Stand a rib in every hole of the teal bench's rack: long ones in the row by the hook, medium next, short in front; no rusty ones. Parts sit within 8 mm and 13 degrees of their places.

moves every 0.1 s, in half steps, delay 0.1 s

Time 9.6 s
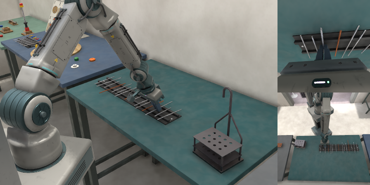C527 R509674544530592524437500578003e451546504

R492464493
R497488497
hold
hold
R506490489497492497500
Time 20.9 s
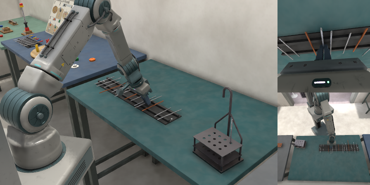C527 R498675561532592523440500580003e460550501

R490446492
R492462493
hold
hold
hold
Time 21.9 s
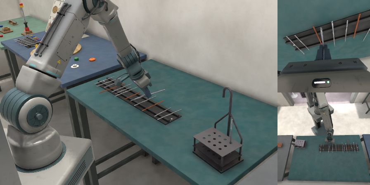C527 R500663554532591527457489590003e458540492

R543464428534556518500
R546466423536558518500
R544468422536560520500
R542470423536558520500
R544474422537558521500
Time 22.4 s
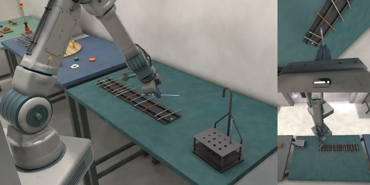C527 R512653534535586538513456589003e453530483

R544476424537558521500
R544476424538558519500
R544476424538556519500
R546478424541556517500
R545480426541558517500e521494444
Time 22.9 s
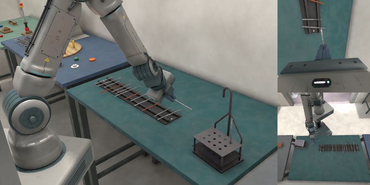C527 R524646513543577546562437547003e457526467

R543482428543556516500e519496447
R543482428544556514500
R545484428544556514500
R546484431546554513500
R545486433547554511500
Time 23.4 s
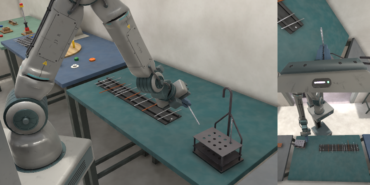C527 R536642494559565548579442481003e462525454

R545488433547554509500
R545490435549552510500
R546492437552550509500
R549494440553548505500
R546498450547544503500
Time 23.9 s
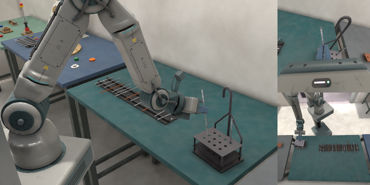C527 R549639476576549542559473424003e469528445

R540500461541536503500
R532500473529526501500
R522502484519516500500
R510502495511508499500
hold
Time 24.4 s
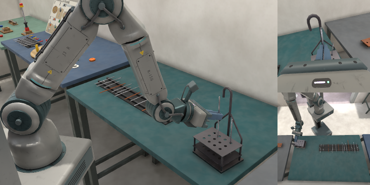C527 R558639468586539534537500407003e476534440

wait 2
R500500500
R506500500500500500508
R518502497
R524502497
R524502497
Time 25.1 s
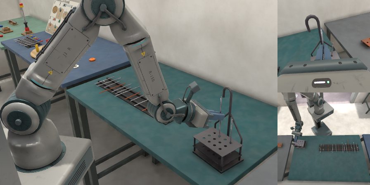C527 R559639468586539534536500407003e477535440

R517504499
R509504499
R504508499
R502514501
R500526500e517518493
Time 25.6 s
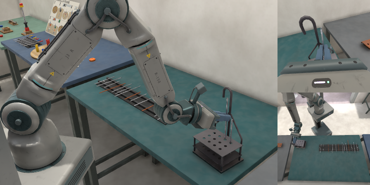C527 R564640467586539534536500407003e479537439

R500540500
R500550500
R500554500
R500548500
R498536499
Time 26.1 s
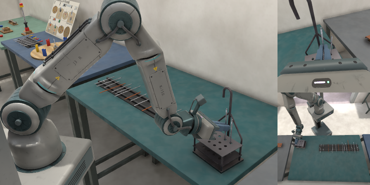C527 R564651467586539534536500407003e486545439

R498522499
R500512500
hold
hold
hold
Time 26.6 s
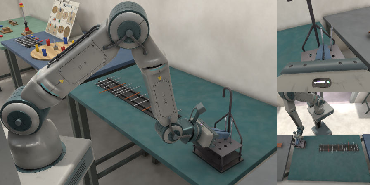C527 R564657467586539534536500407003e490550439

hold
hold
hold
hold
R500500500499500502510
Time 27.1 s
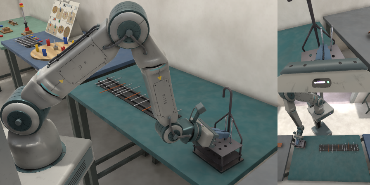C527 R564657467586539534536500407003e490550439

hold
R500500500500500500500
hold
R492496498
R479490493
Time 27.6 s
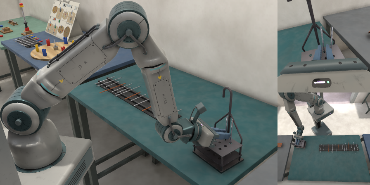C527 R564657467586539533536500407013e490550439

R461486496494494498500
R444482509486486498500
R433484537473476498500
R428488565461464496500
R428492584458456493500
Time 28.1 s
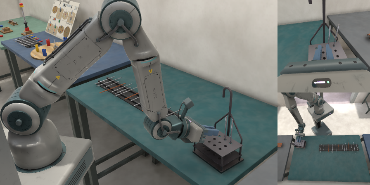C527 R552653470583542538546490412013e484543442

R428496590459454491500e467472550
R432498593459452491500e467474550
R433498594459450489500e465476550
R434500592462448488500e464480547
R436502593464448488500
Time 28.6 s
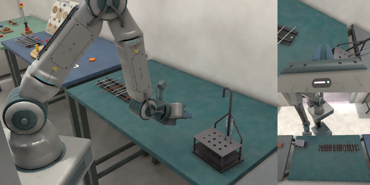C527 R533652494567553552575456450013e475535456

R438502593466448487500
R438502593467446485500
R440504592468446483500
R440504592470446484500
R440506592468448481500
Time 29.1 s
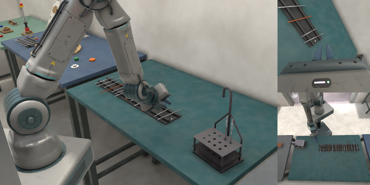C527 R516653519546564562578437508013e465531469

R441506590470448477500
R440506592468450475500
R442508588469452473500
R442510588467452472500
R444512587468452470500
